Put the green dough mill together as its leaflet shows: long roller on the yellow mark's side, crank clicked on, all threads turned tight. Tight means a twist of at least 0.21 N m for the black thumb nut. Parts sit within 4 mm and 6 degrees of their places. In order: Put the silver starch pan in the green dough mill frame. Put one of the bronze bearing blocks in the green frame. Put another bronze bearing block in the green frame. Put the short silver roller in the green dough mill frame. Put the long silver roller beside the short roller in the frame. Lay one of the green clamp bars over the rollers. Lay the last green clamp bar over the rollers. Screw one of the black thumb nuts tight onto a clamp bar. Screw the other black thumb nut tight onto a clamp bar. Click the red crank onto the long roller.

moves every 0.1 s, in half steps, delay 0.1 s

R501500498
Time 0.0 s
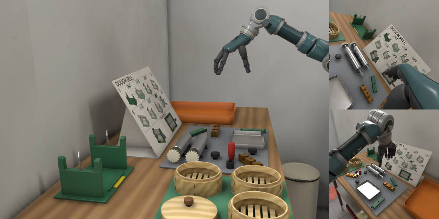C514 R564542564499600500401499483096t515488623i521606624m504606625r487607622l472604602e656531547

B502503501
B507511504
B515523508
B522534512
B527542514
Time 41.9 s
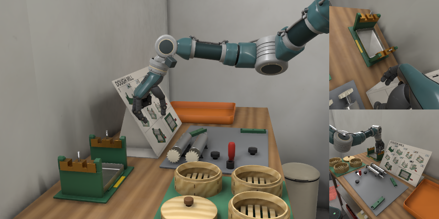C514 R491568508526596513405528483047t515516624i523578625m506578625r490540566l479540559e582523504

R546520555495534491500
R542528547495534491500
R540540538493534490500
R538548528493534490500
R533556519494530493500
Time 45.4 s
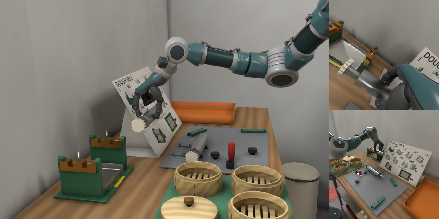C514 R484567501505600497404506526033t516524624i524572625m507572625r490541557l478541551e589532500

R423480431507498523500
R423480431507498525500
R421480432506498527500
R421480432505498524500
R423490433506498527500
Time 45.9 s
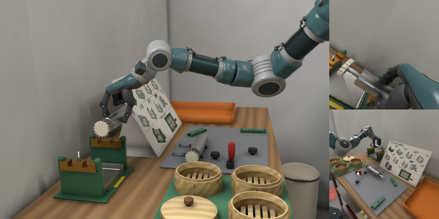C514 R461562483484599503404483524033t516523624i524571625m507572625r490542556l478541551e575537489

R424506434507498529500
R441534445508498527500
R466560463507498525500
R488560482503498517500
R501530494502500510500
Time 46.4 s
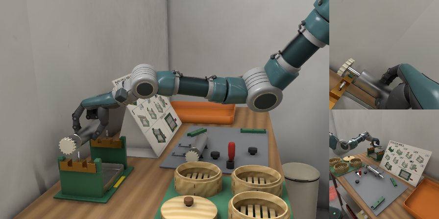C514 R444571469462592508410461521033t516523624i524571625m507571625r490542556l478541551e567543474

hold
hold
hold
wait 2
R503496499
hold
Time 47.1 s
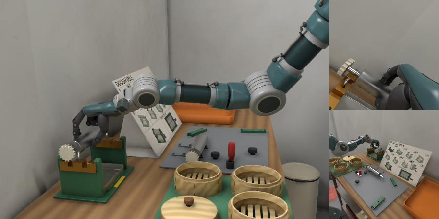C514 R444573469460591509411459521033t516523624i524571625m507571625r490542556l478541551e568546471

hold
hold
R503504497
R503516497503502499500t505540483m498480492r500501499
R503524497
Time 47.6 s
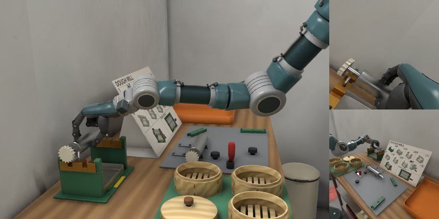C514 R443575469460591509411459521033t516523624i524571625m507571625r490542556l478541551e568546471

R503522497
R504518500
R504518500t503532489i498485496m499485494
R503514499t501511498i499495499m500495499
R503504497t500499500i500501500m500501500
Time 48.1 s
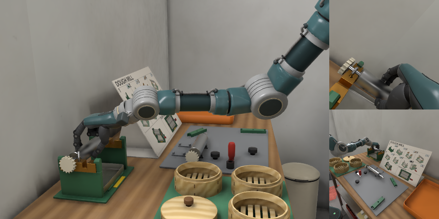C514 R443582469460591510411459521034t516523624i524571625m506571625r490543556l478541551e568547468

Rt501499500i500502500
Rt501499500i500502500m500502500
Rt501499500i500502500m500502500
R503500499t500494500i500505500m500505500r500499501l500499501
R503500499t499493500i500506500m500506500r500499502l501498503
Rt499496500i500503500m500504500r500498506l501498505
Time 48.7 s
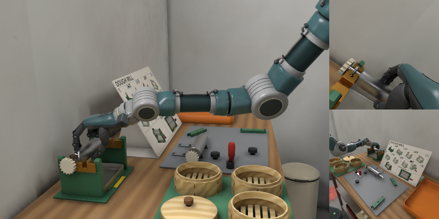C514 R443582469460591510411459522045t516517625i524577625m507577626r490542556l478541552e568547468

Rm500501500r500499504l500499503
R508482497t499498500i500502500m500502500l500500502
R515452496r500500502l500500502
R522422501501500498500
R526406510500500496500r500500502
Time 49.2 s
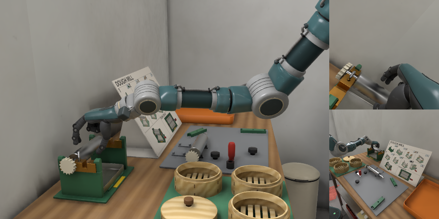C514 R445576469460591510411459522053t515513625i524581625m507581626r490541562l478539557e569547469

R542416523499500493500r500500502l501500502
R567448541497500488500r500500502
R587478551498502486500r500500502
R594496555497502488500r500500502l500500501
R594506555496502489500
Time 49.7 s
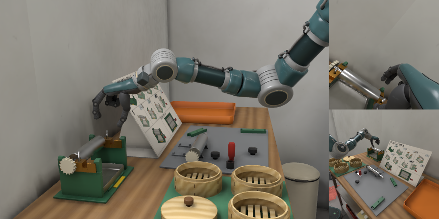C514 R461561479468594509408467523054t515512625i524581625m507581626r490541565l479539559e577543483

R593510557496500489500
R594510555497500488500
R596508556497502488500e581474545
R595510557497502488500
R595510557497502488500
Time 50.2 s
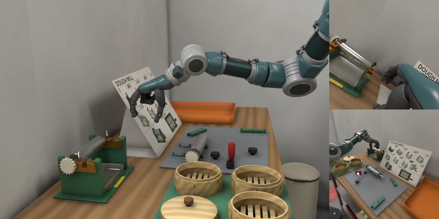C514 R487564494478597506406477525054t515512625i524581625m507581626r490541566l478539560e599539496

R593510557496502489500
R593508557496502489500
R593512557497502488500
R592518554497502488500
R584536548497502488500
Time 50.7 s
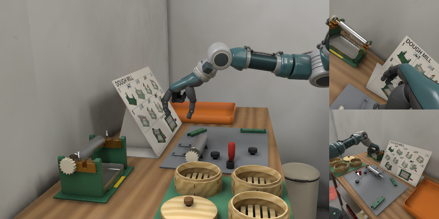C514 R512568509488599503404488527054t515512625i524581625m507581626r490541566l478539560e621533500

R571558542498502486500
R552576532497502488500
R529584517498500490500
R513566506499500493500
R503532499
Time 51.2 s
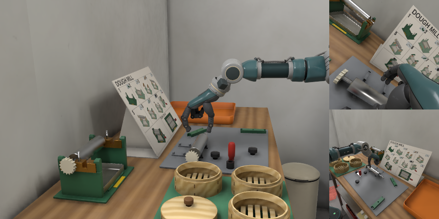C514 R527585518499600500404499528054t515512625i524581625m507581626r490541566l478539560e632532498

hold
hold
R501498498
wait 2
R498500499
hold
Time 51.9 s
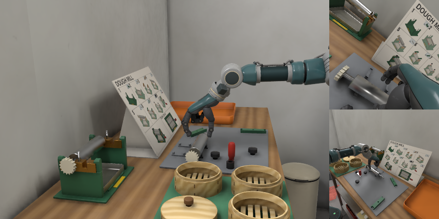C514 R527588518499600500404499528054t515512625i524581625m507581626r490541566l478539560e632533497

R499498497
hold
hold
R500524496
R499548493t500503500i500497500m500497500
R499550493t500505500i500495500m500495500
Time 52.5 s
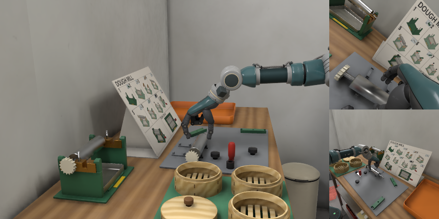C514 R526591518499600499404499528054t515512625i524581625m507581626r490541566l478539560e631534497

R499538497t500507500i500493500m500493500
R501522498t500511500i500489500m500489500
R501510498t500511500i500488500m500487500
Rt500505500i500492500m500495500
Rt501515496i499494498m499494497r500500499l500500499
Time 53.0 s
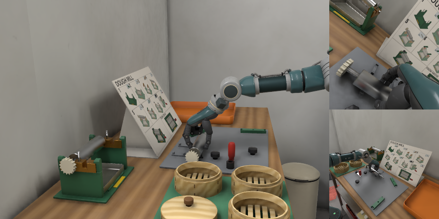C514 R526598518499600500404499528035t515520625i524570626m507570627r490541566l478539560e630537495

Rt503531489i498487495m499487493r500500497l501500497
Rt505542482i497481493m499481491
Rt505540484r500500497l501501497
Rt505541483i498478493m499478491r500500497
Rt505540483l500500498
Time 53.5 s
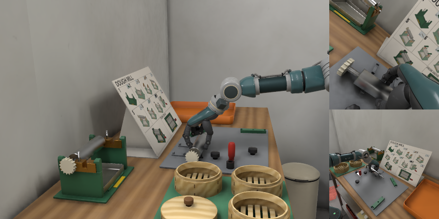C514 R526599518499600500404499528033t515523624i523571625m506571625r490541562l479540556e630537495

R502496496r500500497l500500498
hold
Rr500501497l500501498
hold
hold
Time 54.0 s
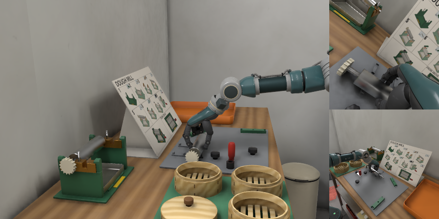C514 R526599518499600500404499528033t515523624i524571625m506571625r490541558l479540553e630537494

R500456496r500501498l500501498
R496416494501500503500
R485390489504500511500e509472519
R475388478505500518500
R455404463506498527500
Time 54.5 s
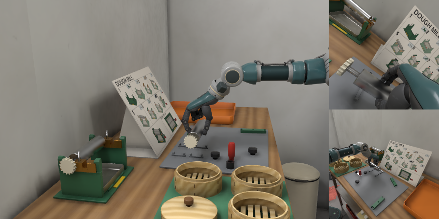C514 R524582516495600501404495528033t515523624i525570625m506570625r490542556l478541551e632533497

R437426450509498530500
R424450440509498530500
R416468437509498528500
R415480434508498527500
R414482433506498527500
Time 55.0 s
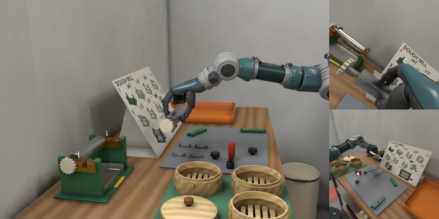C514 R505567502469595508409468525033t515522624i525570625m506570625r490542556l478541551e626541491

R415484434506498527500
R415482434508498527500
R416484432508498526500
R416482432508498526500
R417484435506498527500
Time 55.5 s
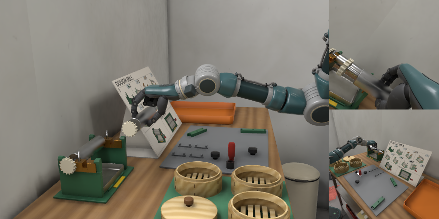C514 R480564485447584513419446521033t515522624i525570625m506570625r490542556l478541551e608555475

R418486438505498528500t505542483m499480492r499501500
R420500438507500529500
R426520441508498532500
R448550455507498529500
R475568473507498523500
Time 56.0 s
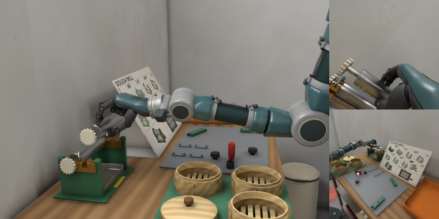C514 R456565470427566517436425517033t516522624i524569625m506569625r490543556l478542551e590561451

R495550487503500512500
hold
R504496500501500503500
hold
R503496497500500500500
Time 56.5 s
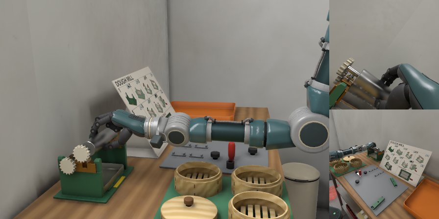C514 R454573468422559518442420515033t516521624i524569625m506569625r490543556l478541551e587562440

R503496497
R503506499503498499500
R504518502
R504522502502498501500
R503522497
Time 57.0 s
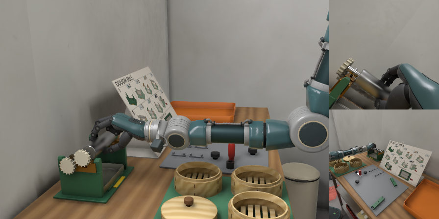C514 R454577468422560518442420513033t516521624i524569625m506569625r490543556l478541551e587562440

R503518497
R503520497t502533489i497484496m500486495
R503512499t500512498i499495499m500495499
R503504499t500499500i500501500m500501500
Ri501501500
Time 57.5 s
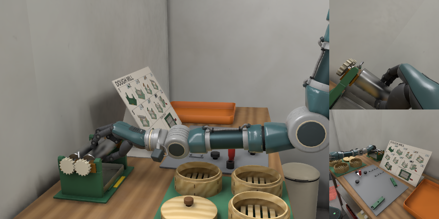C514 R453581468421559518442419513035t515520625i524570625m506569626r490543556l478541551e585562439

Rt500499500i501502500m500502500
Rt500499500i500502500m500502500
Rt500495500i500506500m500505500r500499501l500499501
Rt500493500i499509500m500509500r500498504
Rt500496500i499506500m500506500l501498505
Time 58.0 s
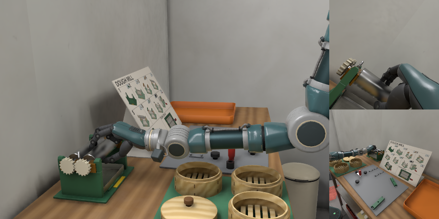C514 R453582468421559518442419513044t515516625i524575625m506574626r490542557l478541551e585561439

R505500498r500499507l501499504
R507500499t500501500
Rr500500504l500500502
Rr500500502
Rr500500502l500500502
hold
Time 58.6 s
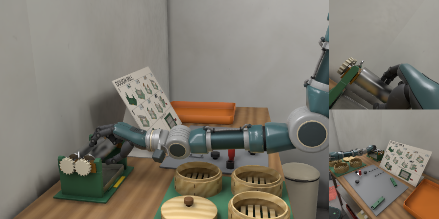C514 R454582468422559518442419513051t515514625i524580625m506579626r490540565l478539557e586562439

R511490496l501500502
R527476492
R535454491
R530428491l500500501
R518408495
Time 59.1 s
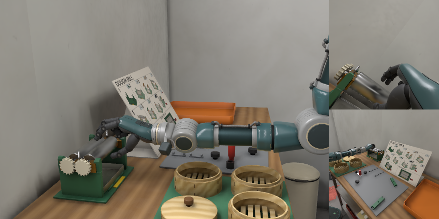C514 R459575467422559518442420513051t515514625i524580625m506579626r490540566l479539559e591563440

R508398497
R503418499
R503458497
hold
hold
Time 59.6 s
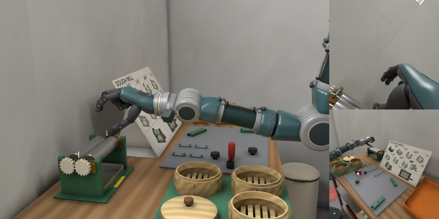C514 R461557466422560518442420513051t515514625i524580625m506579626r490540566l478539560e594563446

hold
Ri500501501
Rt499494500i498508501m499490495
Rt499485501i495517501m499473480
Rt500478499i494521498m500468461
Rt501481498i494516497m501479458
Rm501492472
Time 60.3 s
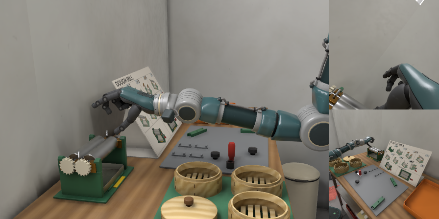C514 R461557466422559518442420513061t515499626i519597626m505551603r490540566l478539560e594563446

Rm500499490
Rm500499496
Rt500499500
hold
hold
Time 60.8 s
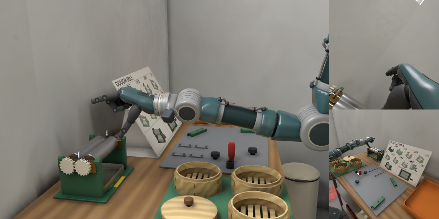C514 R461557466422559518442420513072t515488623i515605624m506543575r490540566l478539560e594563446

R531500525501510492500t500503501i500492502
R561502551502522486500t500509502i500486502
R576506564501530483500t500513501i500485501
R580508566501532483500t499512500i499489499e534506473
R579508568499532482500t499510499i499490499e531504479
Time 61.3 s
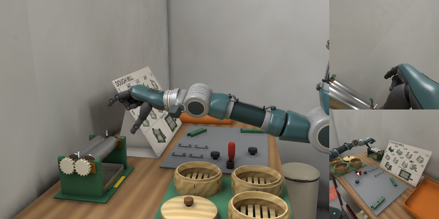C514 R471558476430566528437425520056t516496625i515591626m506543574r490540566l478539560e600564443

R578510570499532482500t500511500i500488500e527504484
R578510570497532481500t500513500i500494500e528502506
R580510571497532483500t500512500i500495500e536498538
R580506571497532483500t500503500i500495500r500500499e540492562
R579506572495532482500t501514498i502481497m500500498r500500497l500500498e539486574
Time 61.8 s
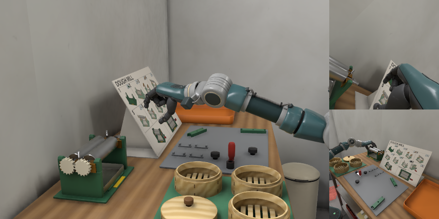C514 R493562495453576544435436541031t515515624i515578625m506543574r490540566l478539560e609565443

R578508572494532484500t500501500i500499500m500501500r501500500l501500500e538480582
R578508570492532483500t501510499i501493499m500501500r501500500l501500500e533480569
R578508570492532483500t500496501i499509502m500500501r500500501e520488539
R577508569492530483500e509494519
R576510571489530484500i499506501e504494515
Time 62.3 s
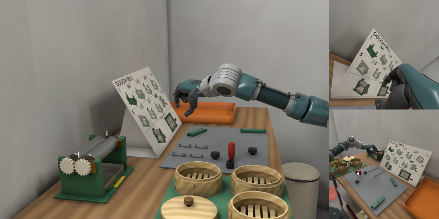C514 R515565516479585548441449563018t516524624i516569625m506544574r491540565l479539559e619560460

R578508572489532484500e501494518
R579510572489532484500
R579510572489532486500
R577510573489532486500
R577510573489530486500e493488532
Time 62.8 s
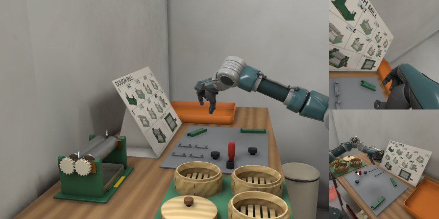C514 R537568535504591542456464583026t515519625i515575626m506543574r490540566l479539559e619559464

R577510573488530488500e493486536
R579508572485532489500e488486536
R579510572485532489500e486484537
R579512572485532489500e484480541
R577520569484532491500e482480540
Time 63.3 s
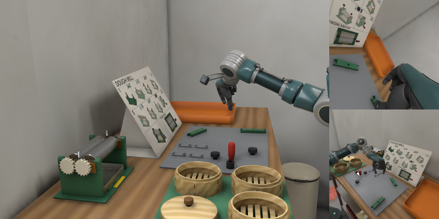C514 R559572555524594525479480596026t515519625i515575626m506543574r490540566l479539559e617556473

R571530562484532493500e479480539
R563546550484534493500
R555560538484532493500
R543570521487526494500
R531568509493518497500
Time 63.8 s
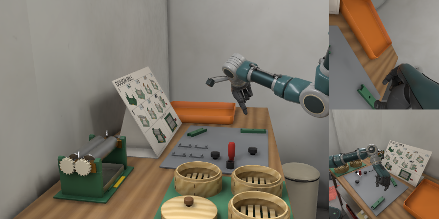C514 R577583570535594500509497600026t515519625i515575626m506543574r490540566l479539559e611551482

R517542501496510498500
R505514498
hold
hold
hold
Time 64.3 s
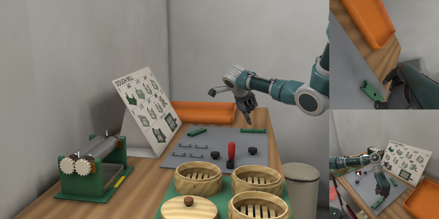C514 R582593572536593493517501598026t515519625i515575626m506543574r490540566l479539559e609550483

hold
R499498497
R497498497
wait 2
R501498498
hold
R506510496
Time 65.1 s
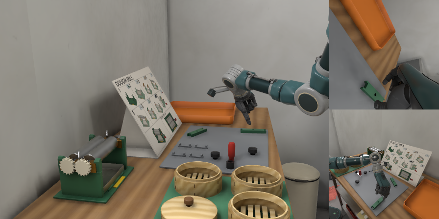C514 R581592572536593493517501598026t515519625i515575626m506543574r490540566l479539559e609550483

R518534495502500501500
R522546494t500503500i500497500
R519542496t500507499i501492499
R512528497t500503500i500496500
R506514496t500506500i500493500
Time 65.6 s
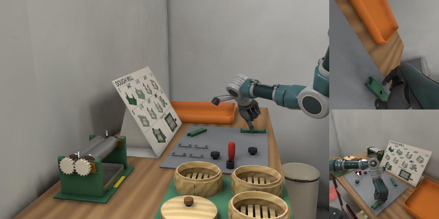C514 R585602571536593493517501598019t515523624i516570625m506543574r490540566l479539559e611552480

R502504496t500510500
Ri500494500
Rt500504500i501492499
Rt500504499i501491498
Rt501511496i502485495m500500497r500500498l500500498
Rt502519493i504478492r500500497
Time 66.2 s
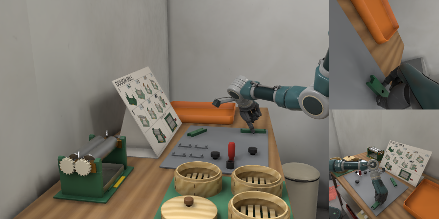C514 R586602571536593494517500599010t515530625i515566626m506543574r490540566l479539559e611552480

Rt502520493m500500497r500500497l500500497
R500478496t502521493m500500497r500500497
R496438494500498500500m500500497r500500497l501501498
R491406491500490500500m500500497r500500497l501501498
R484400482500478500500e525492509
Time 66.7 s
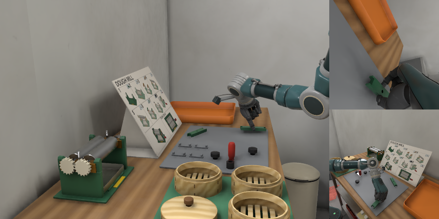C514 R585597571536593494517500599008t516531624i517564625m506544569r490540561l479540556e612552480

R476416474500470500500m500500497r500501497l500500498e529494504
R470438469500466500500e527498499
R462456463500462500500m500500497l500500498
R455466458500462500500
R449474451498464499500t503520493m500501498r499501499l500501499
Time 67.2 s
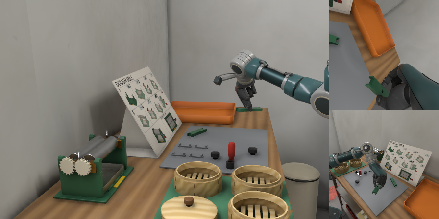C514 R579577564536593504489499599008t515531624i517564625m506544565r491541558l479540553e620552479

R443482446498464499500
R438484442500462500500
R435488439499462502500m500501500r500501499l500501499
R435492439499464502500
R435492440500464500500e502498501
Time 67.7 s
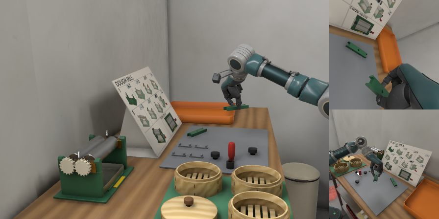C514 R563572550533593517455500589008t516531624i517564625m506545563r490542557l478542551e623553475

R435492440500462500500e502496505
R436490441499462502500
R437490439499464502500
R435490439500464500500
R435492439500462500500
